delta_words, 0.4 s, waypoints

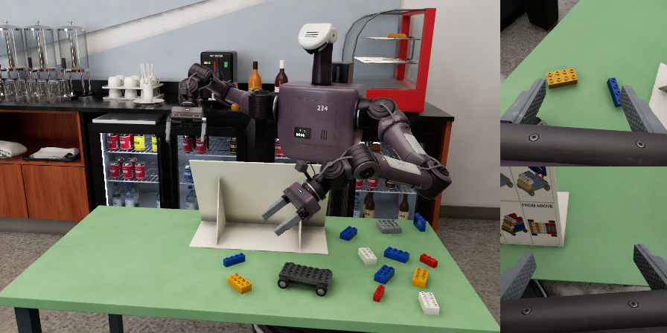R -224 365 1504, -1 75 -66, -100 -4 -3, 110. L 63 480 1063, -79 57 -22, -30 -5 95, 83. Base. Camera 633, 0 29 96, 100 -1 0

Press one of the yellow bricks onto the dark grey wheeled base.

R left 1 L left 56 down 90 near 46 tipaway 5 ccw 18 tipright 16 B500500500
